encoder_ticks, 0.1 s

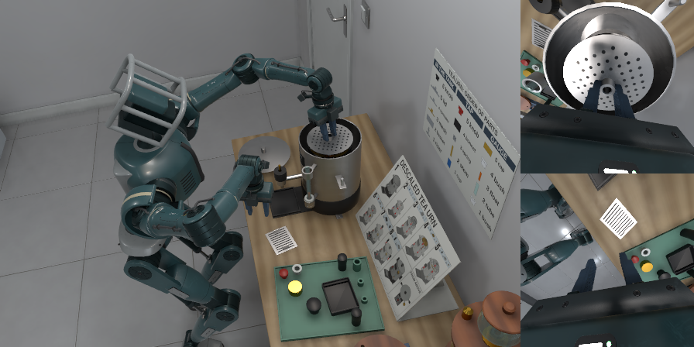R joints 130 36 -117 124 -64 73 -4, 346 -121 200, 1 0 -100, 98 -17 1, 43. L joints 114 19 -101 59 112 -89 -11, 590 113 297, 12 -12 -98, 76 64 1, 24. Torso joints 332. Base. Camera 518 -1146 1432, -10 69 -71, 99 2 -11
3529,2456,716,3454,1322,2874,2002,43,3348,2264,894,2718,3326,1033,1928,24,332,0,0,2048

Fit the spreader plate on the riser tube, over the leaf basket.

3529,2456,715,3454,1322,2874,2002,43,3342,2267,894,2727,3322,1040,1932,14,332,0,0,2048
